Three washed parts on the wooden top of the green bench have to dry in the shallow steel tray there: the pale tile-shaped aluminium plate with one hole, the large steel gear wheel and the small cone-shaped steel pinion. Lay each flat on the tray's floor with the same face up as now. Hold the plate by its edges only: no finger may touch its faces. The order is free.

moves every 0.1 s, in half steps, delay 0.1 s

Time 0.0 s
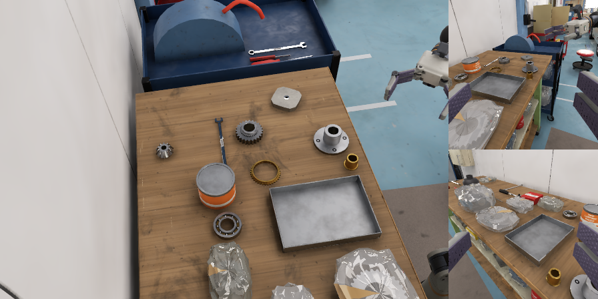C552 R599691427442522421420502559120e689698504 L621688330448512585585504552120e706708255

hold
R498496500498500500500
R490484502493500504500
R475464506484502512500e483504504
R454440516476504518500e469506508
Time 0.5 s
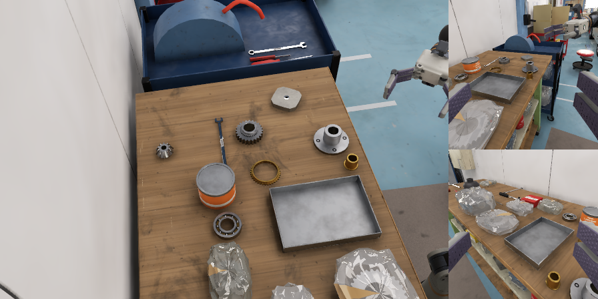C552 R598689428442519421420502559120e688698504 L621688330448512585585504552120e706708255

R431418530465510523500e457508511
R409408549457520527500e445514510
R385406576455532526500e432516509
R359422603455546519500e423514507
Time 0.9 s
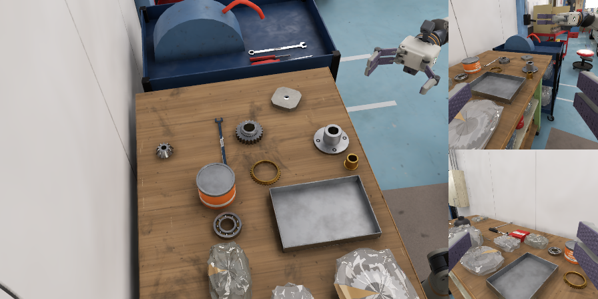C552 R582672435434489425425505566120e680699506 L621688330448513585585504552120e706708255

R338454627459558510500e414512501
R320502640468570494500e406508497
R317556641481574474500e400502488
R323616627498574449500e396498481
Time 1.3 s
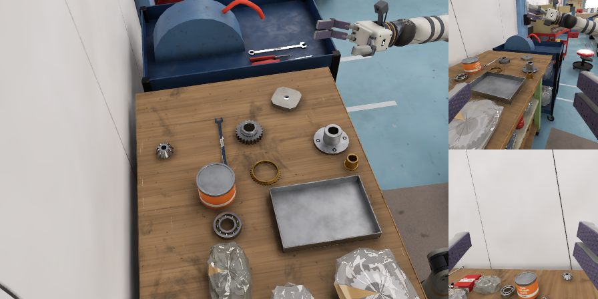C552 R548666460412473462456522587120e662702506 L621688331448513584585504552120e707708255

R350658601511564429500e395492475
R387688567524548414500e399484466
R432678548524536407500
R473634542517532411500
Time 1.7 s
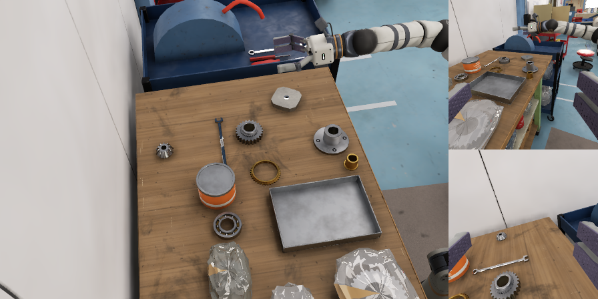C552 R520699479403522499504521598120e641700501 L621688331448513584585503552120e706708255

R509584535509528421500
R530554521502522427500
R545534505498514433500
R552528495495510439500
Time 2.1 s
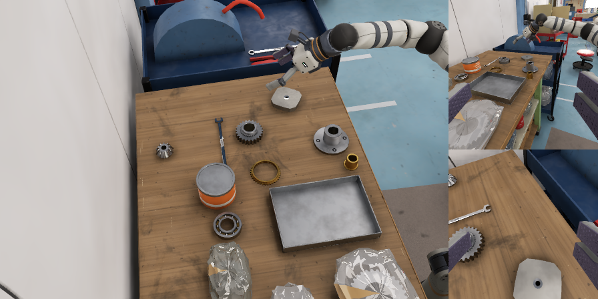C552 R522716485429568516528507596120e628694493 L621688331448512585585504552120e706708255

R555542497490514443500
R554554503487522450500
R546548503488522460500
R533530502491514471500
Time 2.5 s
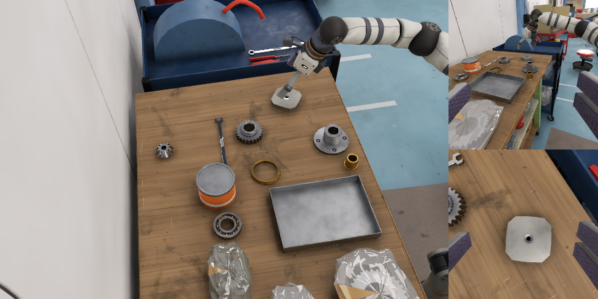C552 R533724485460590516539501592120e621690486 L621688331448513585585504552120e706708255

R518514500496508484500
hold
hold
hold
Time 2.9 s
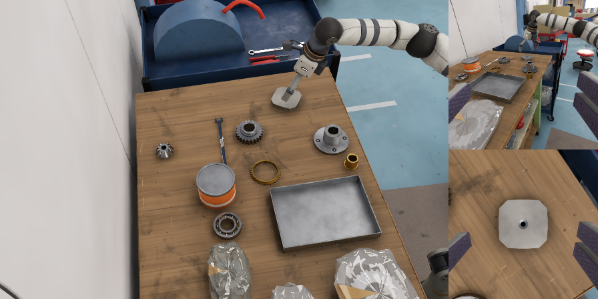C552 R536727485469594515544500590120e619690484 L621688331448512585585504552120e706708255

R498520500500498500494
R494540500500498500492
R490554502
R487552505
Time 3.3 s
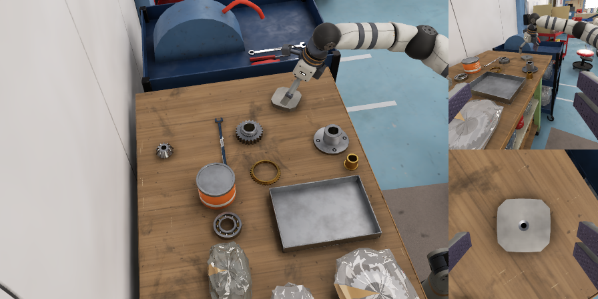C552 R535732485469594515543500590120e618692485 L621688331448512585585504552120e706708255

R487544505
R489532505
R495516503
hold
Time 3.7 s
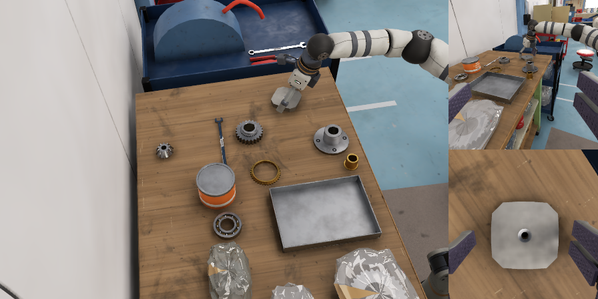C552 R533741486469594515543500590112e617695484 L621688331448512585585504552120e706708255

R500500500500500500500
R500500500
hold
R500500500500500500460
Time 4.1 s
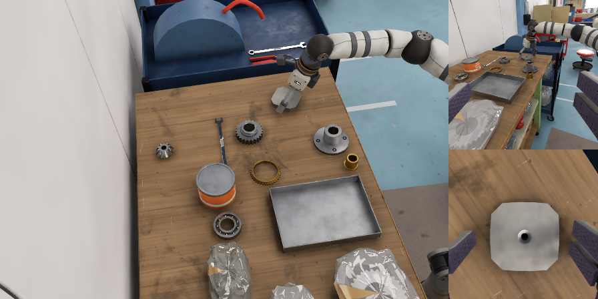C552 R533741486469594515543500590112e617695484 L621688330448512585585504552120e706708255

R500500500500500500460
R500500500500500500460
hold
hold
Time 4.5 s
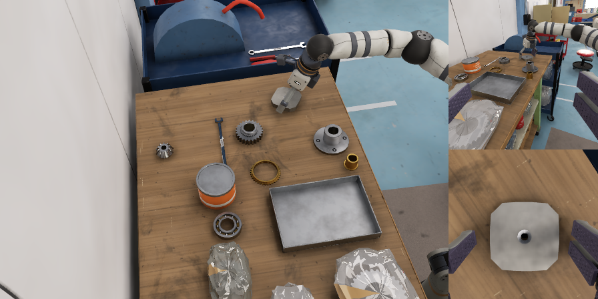C552 R533741486469594515543500590105e617695484 L621688331448512585585504552120e706708255

R500500500500500500460
R500500500500500500490
R500500500500500500490
R500500500500500500490
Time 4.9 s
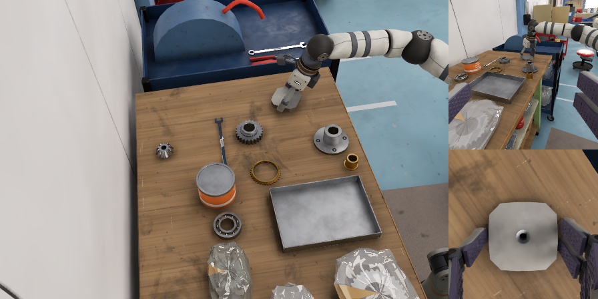C552 R533741486469594515543500590089e617695484 L621688331448512585585504552120e706708255

hold
hold
hold
hold
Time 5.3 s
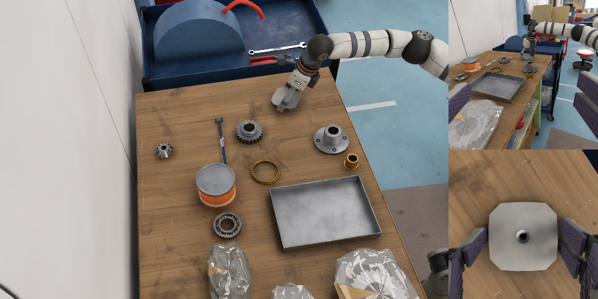C552 R533741486469594515543500590089e617695484 L621688331448512585585504552120e706708255

hold
R500482500
R500460498
R501432489500496500500
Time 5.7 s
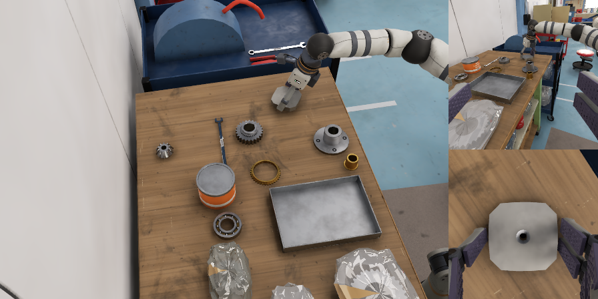C552 R533739486469594515543500590089e617695484 L621688331448512585585504552120e706708255

R508420473500492500500
R518436442500484500500
R527464411500476500500
R533488393500472498500
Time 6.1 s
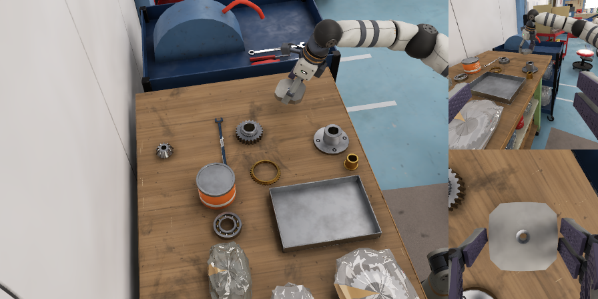C552 R535725478468594513536500593089e617689483 L621688331448512585585504552120e706708255

R534496387500470498500
R535500384498470499500
R535500386498470499500
R535500386498470499500
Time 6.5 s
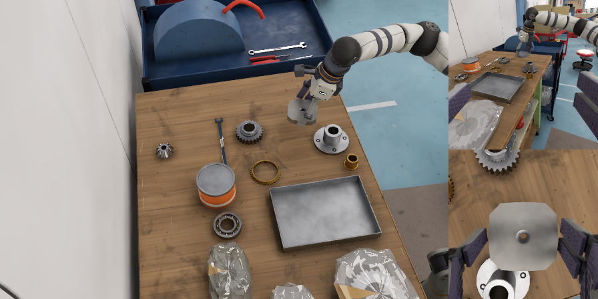C552 R542725455466594506516499599089e619688484 L621688331448512585585504552120e706708255

R534500387500468498500
R535500384498468499500
R535500386498470499500
R535500384498470499500
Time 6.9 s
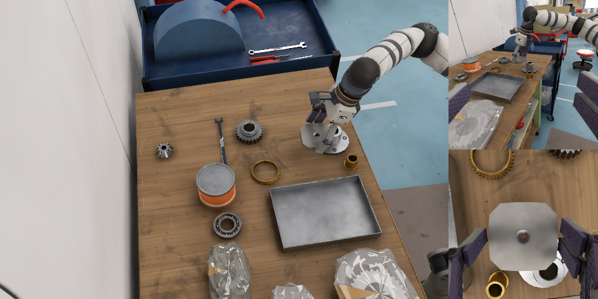C552 R549724432465594499495499600089e616686480 L621688331448512585585504552120e706708255

R535502386500468498500
R535502386500468498500e470498454
R535504386498470499500
R533512393498476500500
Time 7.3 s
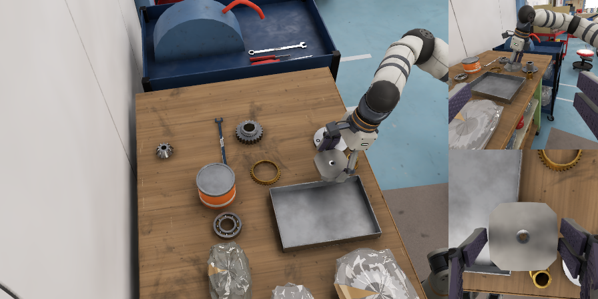C552 R556725409467594492474499596089e610684472 L621688331448512585585504552120e706708255

R530520404498480500500
R523524426498486500500
R515524451
R508516475
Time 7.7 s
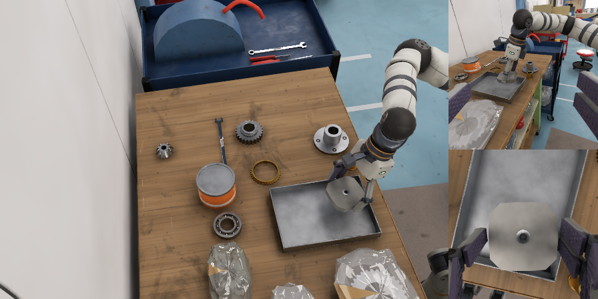C552 R561729392468594488462499593089e605684461 L621688330448513585585504552120e706707255

hold
hold
hold
R500512500
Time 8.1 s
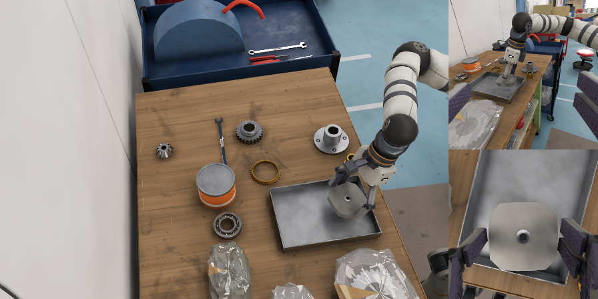C552 R562730390468594487462500593089e604684460 L621688331448512585585504552120e706707255

R500524500
R500530500
R500530502
R500530502
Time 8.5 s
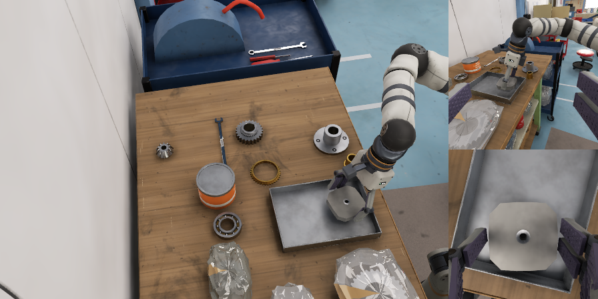C552 R562735389468594487462500593089e604686460 L621688331448512585585504552120e706707255

R500526500
R500518500
R500512500
R500506500
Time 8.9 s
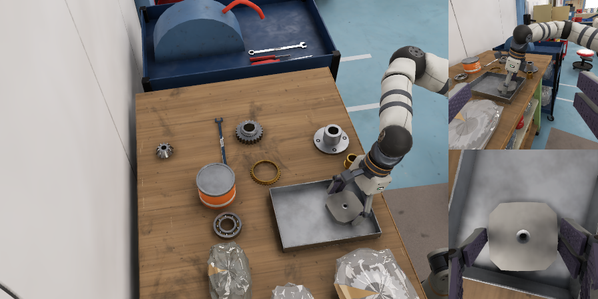C552 R562740390468594487462500593089e603688460 L621688331448512585585504552120e706707255

hold
hold
R500500500500500500512
R500496500
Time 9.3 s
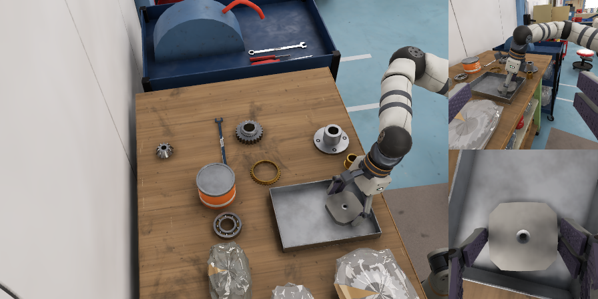C552 R562740390468594487462500593089e603689461 L621688331448512585585504552120e706707255

R500474500
R499448502
R494422508500502500500
R484412518500504502500
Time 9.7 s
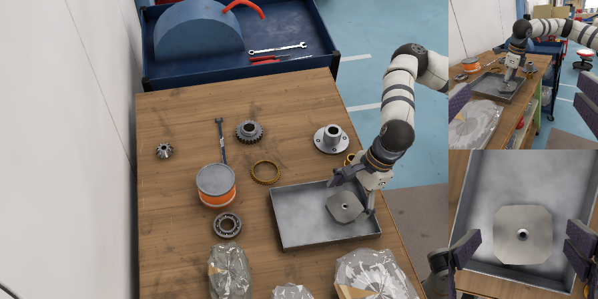C552 R562733390468594487462500593101e604686460 L621688331448512585585504552120e706707255

R462430547499512504500
R442458574498520507500e514500530
R428480590496524509500
R425492595499524511500
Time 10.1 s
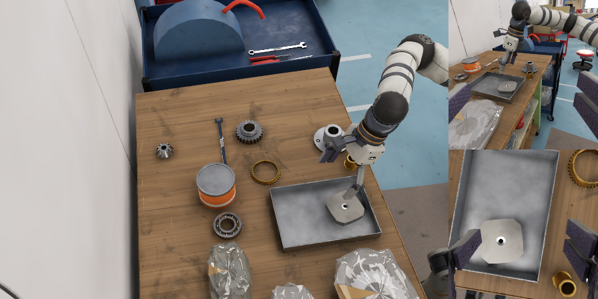C552 R553721401464593489471500596101e606681463 L621688330448512585585503552120e706708255

R425496595499526513500
R425496595499526513500
R425498595499524513500
R425500595501524512500
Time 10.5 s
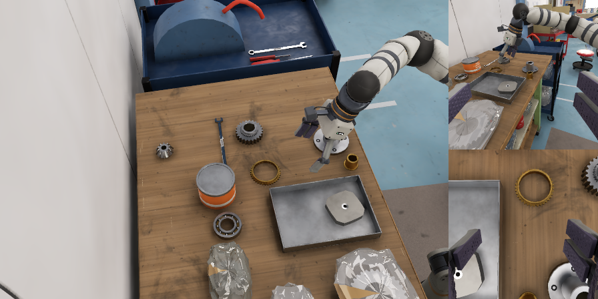C552 R538719420456590494488501599101e609684469 L621688330448512585585504552120e706708255

R425506595501524514500
R425514595501522512500
R428524592502520510500
R431530585502518510500
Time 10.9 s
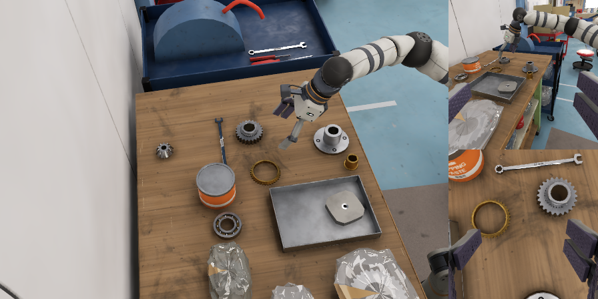C552 R523721439450587501504501600101e609686471 L621688331448512585585504552120e706708255

R445530569502512508500
R461526551501508506500
R478514528
hold
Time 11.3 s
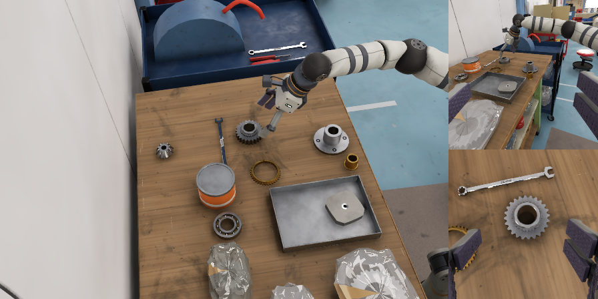C552 R513726452447585505511501599101e607689468 L621688331448513585585504552120e706708255

R498502500
hold
hold
hold
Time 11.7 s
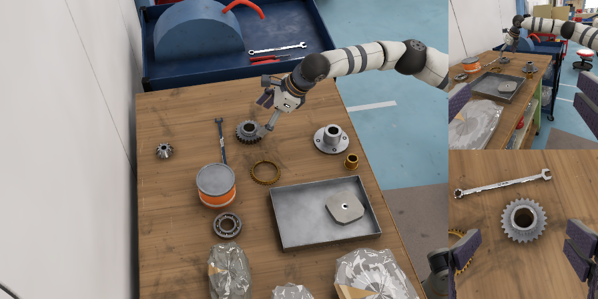C552 R512727453447584506512500599101e607690468 L621688331448512585585504552120e706708255

R490516500
R478534503
R468550504
R466552502
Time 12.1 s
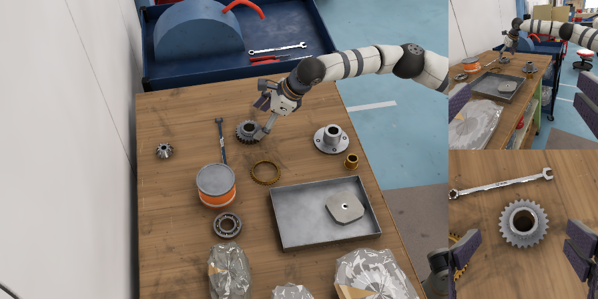C552 R509731453447584506511500599101e605691466 L621688331448513585585504552120e706708255

R471544501
R480530503
R490516500
R496506501
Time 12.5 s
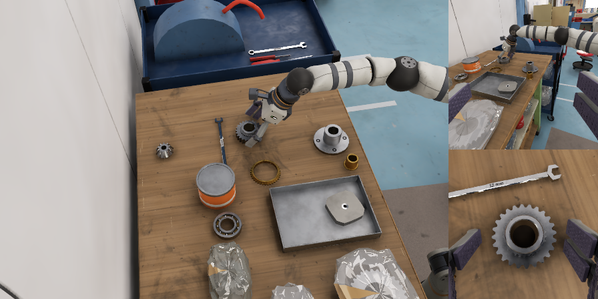C552 R504739454447585506511500599101e602696460 L621688331448513585585504552120e706708255

hold
hold
R500500500500500502460
R500500500500500502460
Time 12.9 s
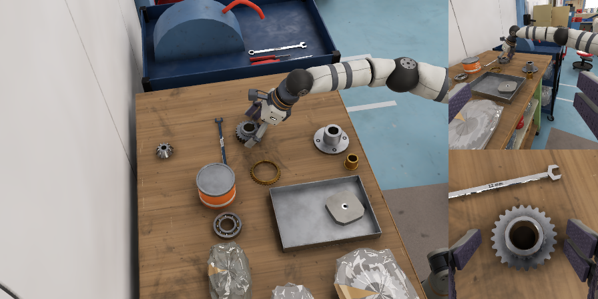C552 R504740454446584506512500599101e601696459 L621688330448512585585504552120e706708255

R500500500500500500460
hold
hold
R500500500500500500460
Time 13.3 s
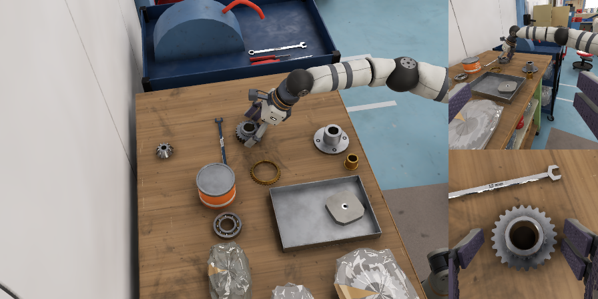C552 R504740454446584506511500599087e602696459 L621688330448512585585504552120e706708255

R500500498500500500460
R500500500500500500490
R500500500500500500490
R500500500500500500490
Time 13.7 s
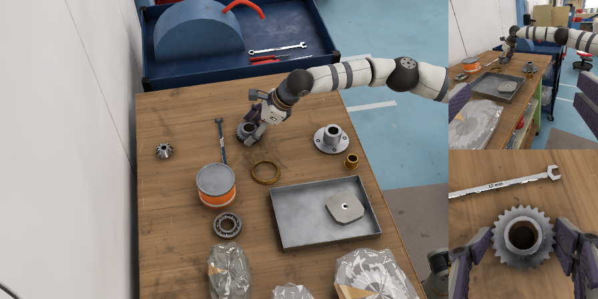C552 R504740454446584507512500599078e602696459 L621688331448512585585504552120e706708255

hold
hold
hold
hold
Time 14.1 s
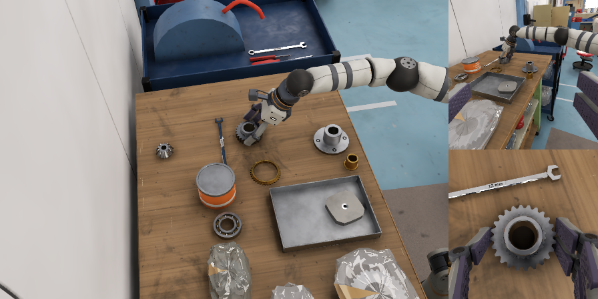C552 R504740454446584507512500599078e601696459 L621688331448512585585504552120e706708255

hold
hold
R500482500
R500462500
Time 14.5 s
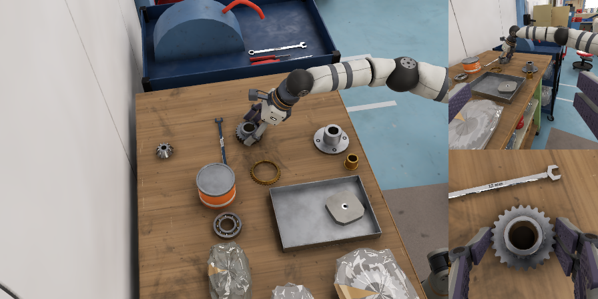C552 R504740454446584507512500599078e601696459 L621688331448512585585504552120e706708255

R502432491500496500500
R509418479500492500500
R520430450500482502500
R532456422500470502500
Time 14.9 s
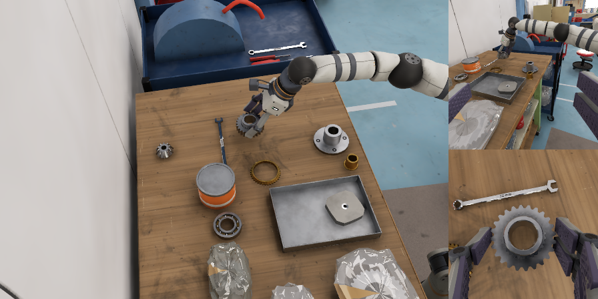C552 R505727451446584505508500600078e602691457 L621688331448512585585504552120e706708255

R538480404500464500500
R539492402498462499500
R540496397498462499500e502510510
R541498401498462500500e500512506
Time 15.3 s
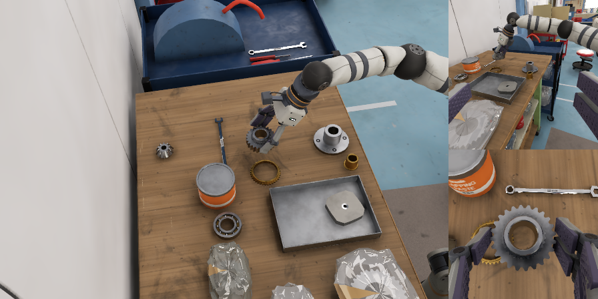C552 R512723432447584491483499599078e604688462 L621688330448512585585504552120e706708255

R541498399500460500500e497502495
R541496399500460500500e495498489
R542496397498462500500
R543500399498462499500
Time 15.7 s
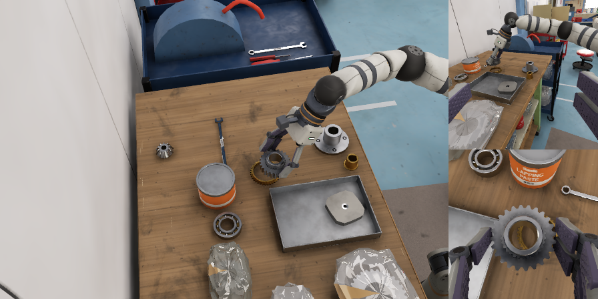C552 R520723412451584478457499590078e604689462 L621688331448512585585503552120e706708255

R542498397498462500500
R541502399500464500500
R540510405500468500500
R536516415500474500500
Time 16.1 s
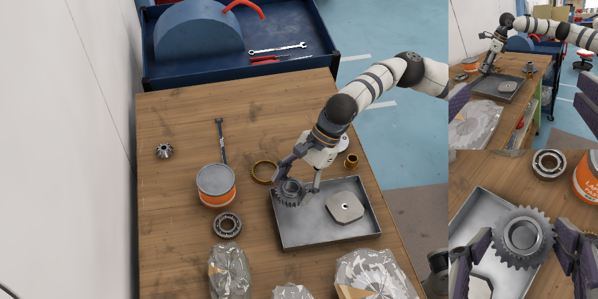C552 R529724391458584466436499577078e602690457 L621688331448512585585504552120e706708255

R527520435498484500500
R518520456
R510512481
hold
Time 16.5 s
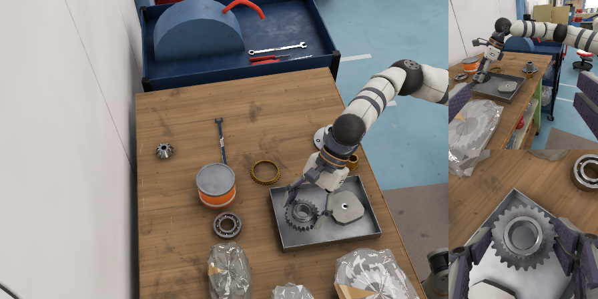C552 R534729379462584461428500570078e600691452 L621688330448513585585504552120e706708255

hold
hold
hold
R500508500
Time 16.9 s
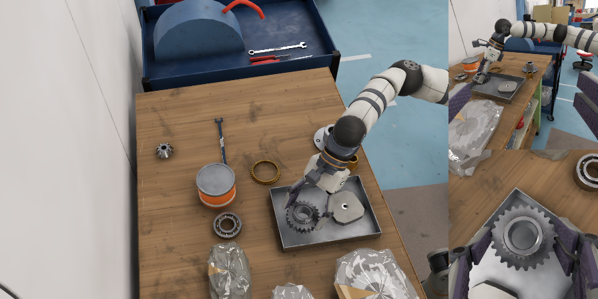C552 R534729379462584461429500570078e600691451 L621688330448512585585504552120e706708255

R500520500
R502530500
R502530501
R502528501
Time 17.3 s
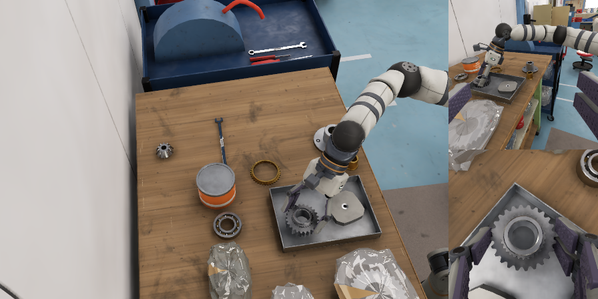C552 R534734379462584461429500570078e599693452 L621688330448512585585504552120e706708255

R500522500
R500514500
R502510500
hold
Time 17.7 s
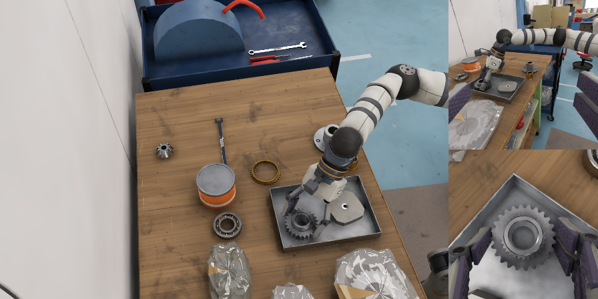C552 R534739379462584461429500570078e599696452 L621688330448512585585504552120e706708255

hold
hold
R500500500500500500512
R500496500
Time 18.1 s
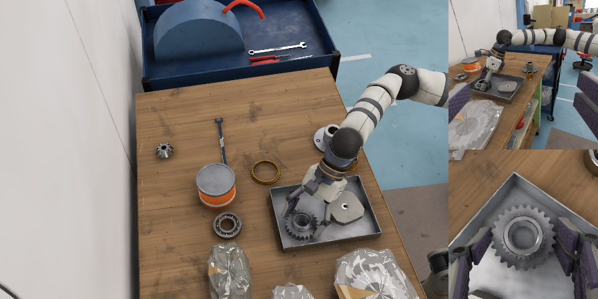C552 R534739379462584461429500570078e599696453 L621688331448512585585504552120e706708255

R500474500
R499448502500500500508
R491420513499502502500
R481418530497508505489
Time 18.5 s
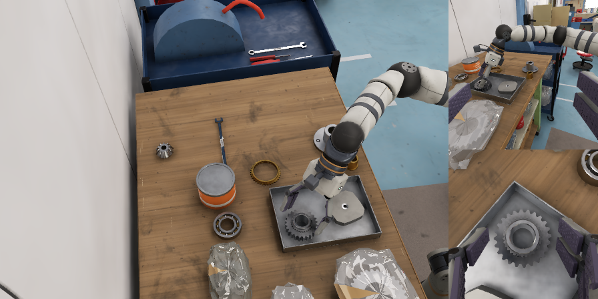C552 R534732379462584461429500570090e599694452 L621688331448512585585504552120e706708255

R456446556492518510500
R437482580489526513480
R427506595485528516500
R425510597486530518486
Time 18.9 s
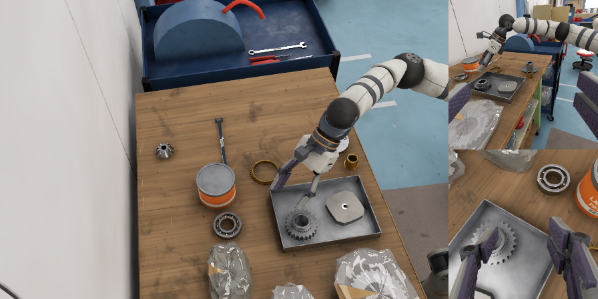C552 R524723391451578462439500579061e601690456 L621688330448512585585503552120e706708255

R427512596488530519500
R427512596490530519487e509530529
R425512597491530521500
R425512597491530521487
